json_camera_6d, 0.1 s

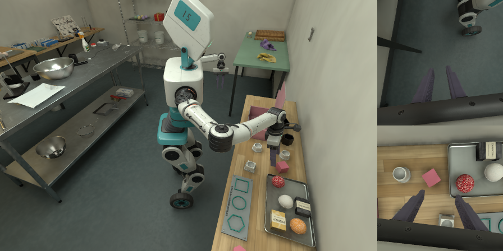R 438 164 938, 24 81 54, -51 58 -64, 77. L 278 -342 1653, 2 88 48, -100 3 0, 30. Base. Camera 852, -3 -76 -65
{"right": {"position": [0.438, 0.164, 0.938], "rotation": [0.827, 0.125, -0.549, -0.511, 0.576, -0.638], "gripper": 0.077}, "left": {"position": [0.278, -0.342, 1.653], "rotation": [0.011, 0.476, -0.880, -1.000, 0.026, 0.002], "gripper": 0.030}, "base": [0.000, 0.000, 0.000]}

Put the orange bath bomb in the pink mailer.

{"right": {"position": [0.438, 0.205, 0.892], "rotation": [0.795, 0.156, -0.586, -0.563, 0.549, -0.618], "gripper": 0.077}, "left": {"position": [0.278, -0.342, 1.653], "rotation": [0.014, 0.477, -0.879, -1.000, 0.027, -0.001], "gripper": 0.030}, "base": [0.000, 0.000, 0.000]}
